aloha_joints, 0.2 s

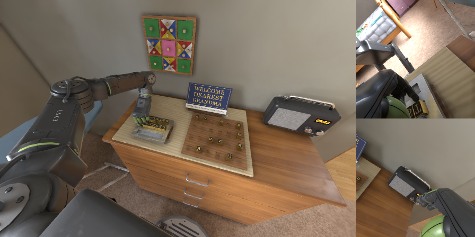R joints 116 67 -75 110 -92 96 -138, 436 -306 352, 0 0 -100, 100 0 0, 96, tips 15 -12 123, 21 106 124, 4 106 125, -13 107 122, -28 104 102. L joints 88 49 -101 66 109 -111 -156, 442 383 48, 2 -2 -100, 99 12 1, 16, tips 15 -25 124, 15 -67 126, 6 -45 63, -10 -43 56, -22 -42 51. Torso joints 406. Base. Head 24 45. Camera 97 32 532, 65 28 -71, 40 -92 0
[1.528, 0.859, -1.757, 1.150, 1.908, -1.929, -2.718, 0.17, 0.015, -0.025, 0.124, 0.015, -0.067, 0.126, 0.006, -0.045, 0.063, -0.010, -0.043, 0.056, -0.022, -0.042, 0.051, 2.031, 1.167, -1.313, 1.919, -1.609, 1.677, -2.400, 1.00, 0.015, -0.012, 0.123, 0.021, 0.106, 0.124, 0.004, 0.106, 0.125, -0.013, 0.107, 0.122, -0.028, 0.104, 0.102, 0.406, 0.000, 0.000, 0.000, 0.410, 0.784]

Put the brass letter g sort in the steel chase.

[1.549, 0.865, -1.743, 1.161, 1.921, -1.955, -2.690, 0.18, 0.015, -0.025, 0.124, 0.015, -0.068, 0.126, 0.006, -0.045, 0.069, -0.010, -0.042, 0.061, -0.021, -0.040, 0.056, 2.031, 1.167, -1.313, 1.919, -1.608, 1.677, -2.400, 1.00, 0.015, -0.012, 0.123, 0.021, 0.106, 0.124, 0.004, 0.106, 0.125, -0.013, 0.107, 0.122, -0.028, 0.104, 0.102, 0.406, 0.000, 0.000, 0.000, 0.409, 0.784]
